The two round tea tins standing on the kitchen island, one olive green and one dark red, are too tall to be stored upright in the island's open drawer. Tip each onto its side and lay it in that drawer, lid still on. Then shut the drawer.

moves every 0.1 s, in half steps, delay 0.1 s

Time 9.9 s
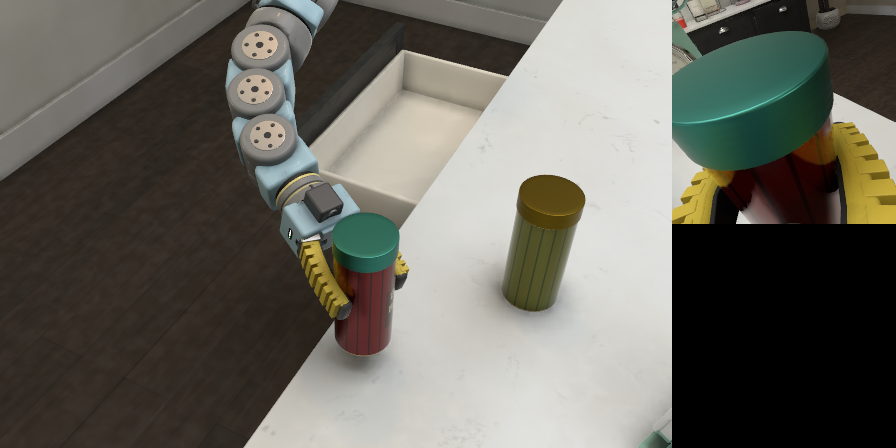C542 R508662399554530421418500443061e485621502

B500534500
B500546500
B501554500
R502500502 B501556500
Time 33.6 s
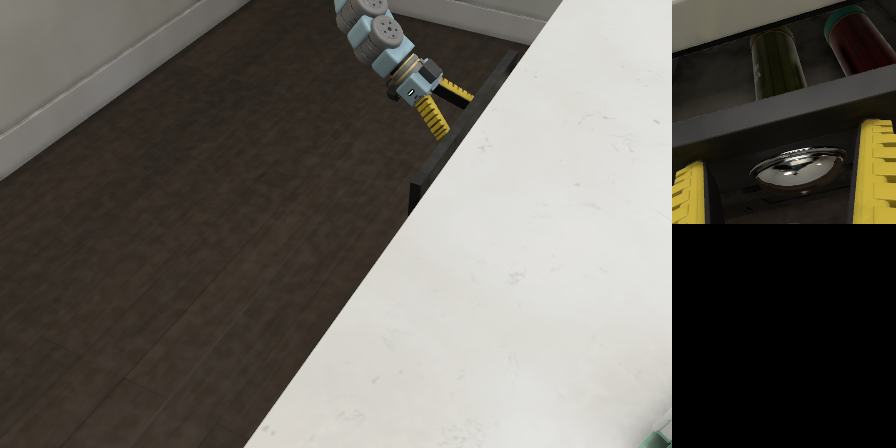C542 R560716561573556461453501412092e517660641

R556496468493500491500
R550498472495500493500
R541498477497500496500
R534496482497500496500
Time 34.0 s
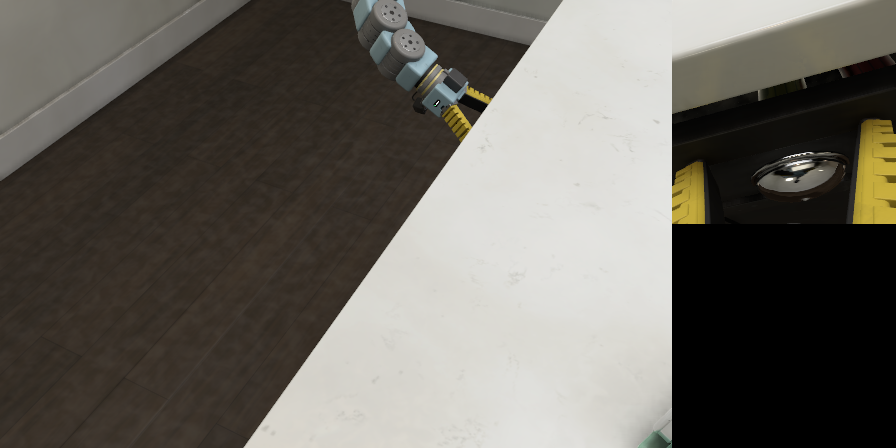C542 R572715555577549459453500412092e524662635

R526498487497500496500
R519498490
R513500493498500500500
R508502497
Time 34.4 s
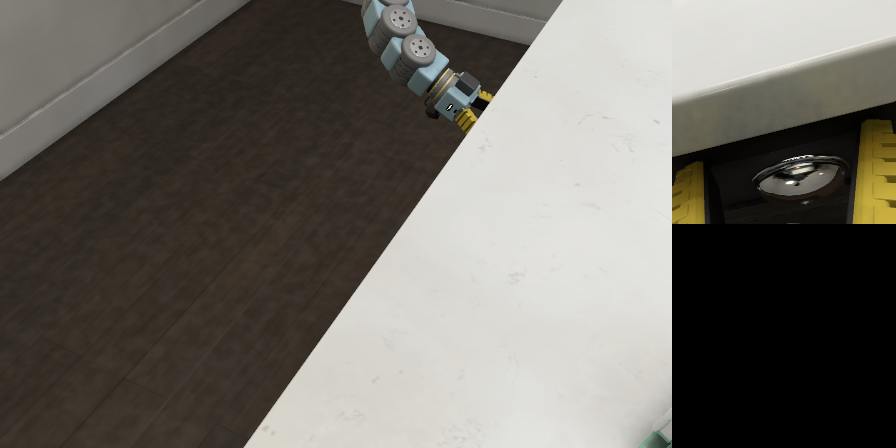C542 R577715552578546458453500412092e527662632

R508502497500500498500
hold
hold
R489494507
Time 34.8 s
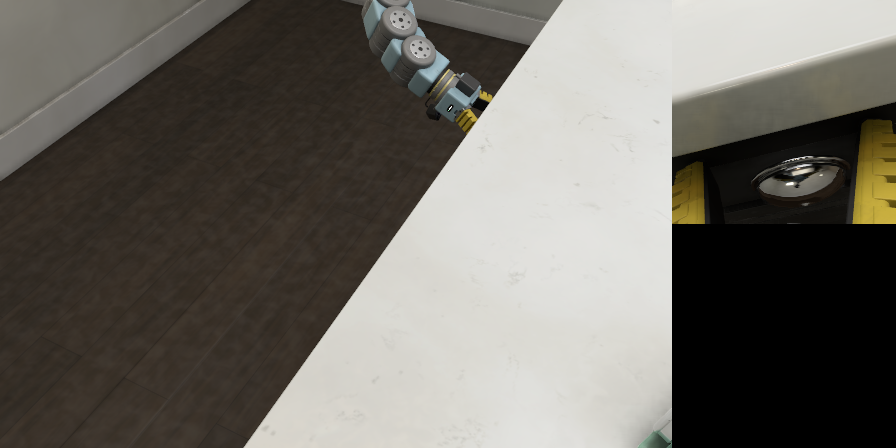C542 R577715552579545458453500412092e528663632

R468484518
R444480532
R431474538
R427472538
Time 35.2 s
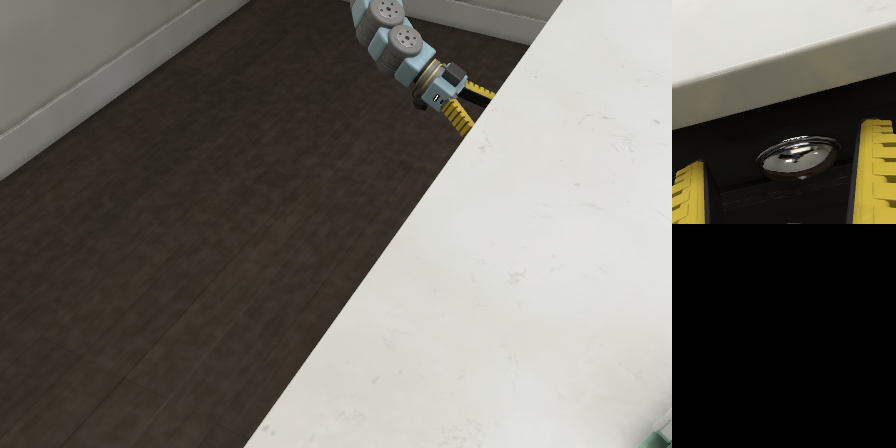C542 R569711557578546458452500412092e524662637

R431474536
R446478530
R461486522
R479492510
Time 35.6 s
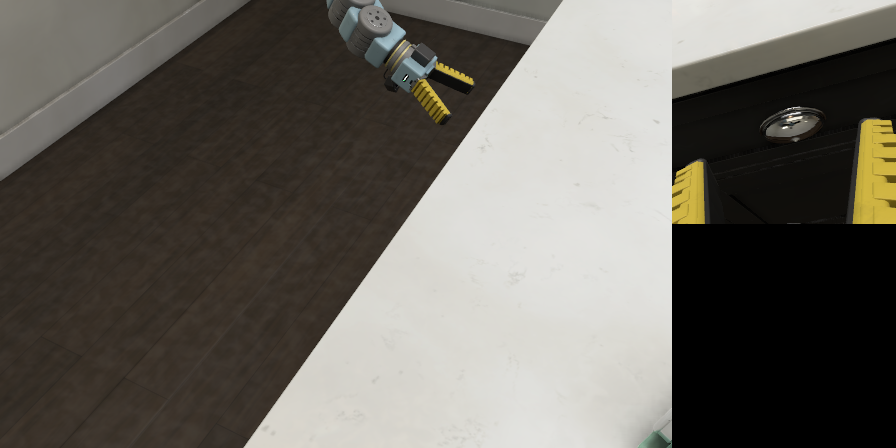C542 R555706564578546457452500412092e515660645

hold
hold
hold
hold
hold
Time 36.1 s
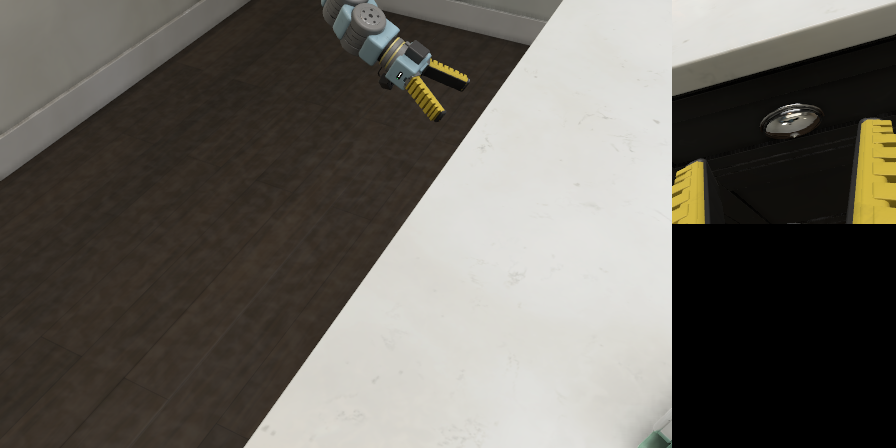C542 R554705564579545458453500412092e513659646

hold
R498502502
hold
hold
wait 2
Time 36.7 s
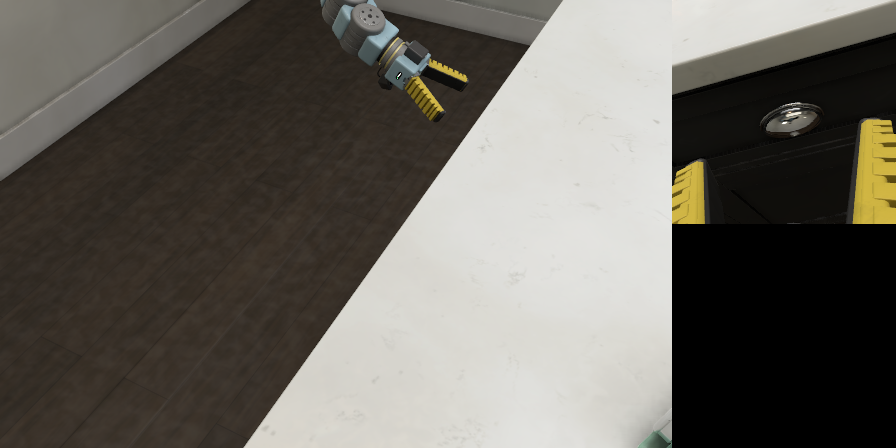C542 R554705565579545458453500412092e513659646

hold
hold
hold
hold
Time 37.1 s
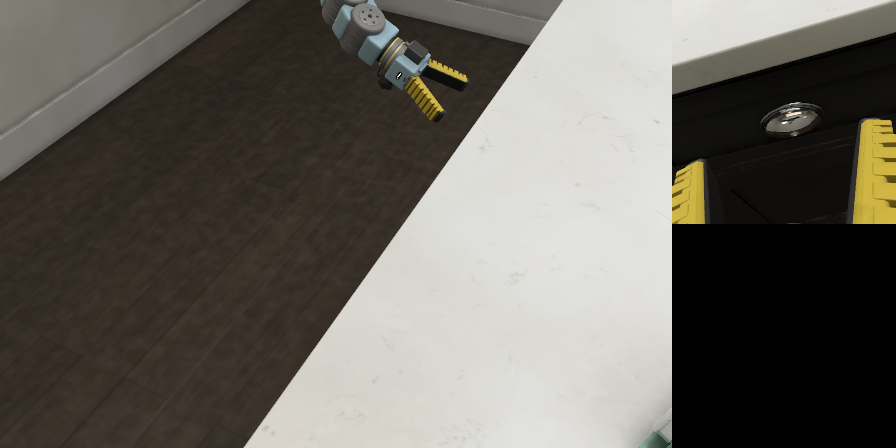C542 R554705565579545458453500412092e513659646

hold
hold
hold
hold
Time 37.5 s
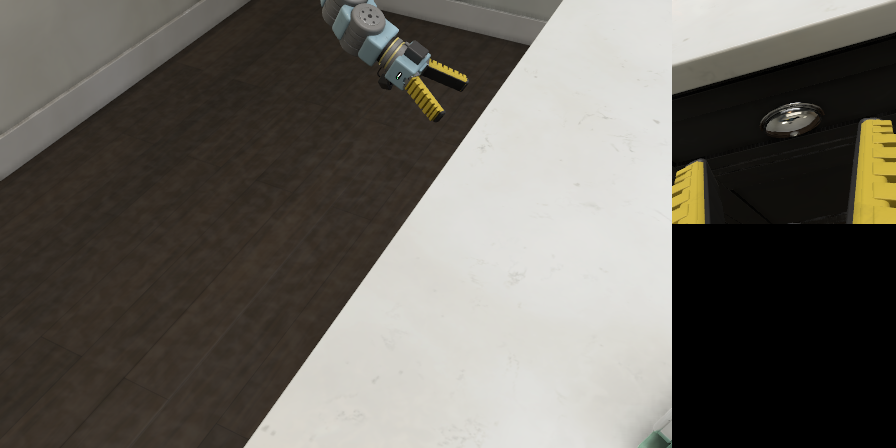C542 R554705565579545458453500412092e513659646

done
